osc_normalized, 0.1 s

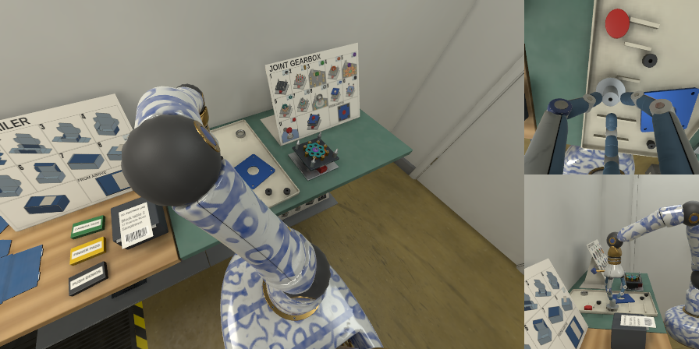R 477 76 73, 0 0 -100, -29 -96 0, 32, tips 0 -24 147, 20 12 146, -21 12 146. Base. Camera 6 118 612, 54 -27 -80, -45 -89 0

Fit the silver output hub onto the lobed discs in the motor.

[0.001, 0.003, -0.004, -0.001, 0.000, 0.203, 0.56, 0.000, 0.000, 0.000, 0.000, 0.000, 0.000, 0.000, 0.000, 0.000, 0.000, 0.000, 0.000]
